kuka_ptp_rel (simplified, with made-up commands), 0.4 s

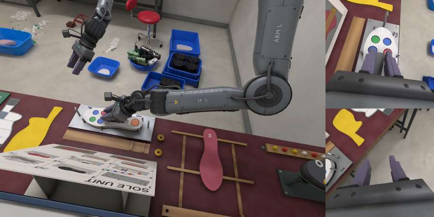R joints 8 46 -52 110 10 -54 -124, 482 -220 112, 70 0 -72, 0 -100 0, 47. L joints 30 40 -75 94 -10 -20 -130, 480 62 65, 50 -55 -67, -74 -68 1, 26. Torso joints 559. Base. Camera 580 458 646, -44 -39 -81, -76 64 10

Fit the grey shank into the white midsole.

R: PTP_REL {A1 0.00, A2 0.02, A3 0.05, A4 0.00, A5 -0.07, A6 0.01, A7 0.03}
L: PTP_REL {A1 -0.56, A2 1.26, A3 -0.27, A4 0.86, A5 -0.16, A6 -0.28, A7 0.10}
L: GRIP(0.2)
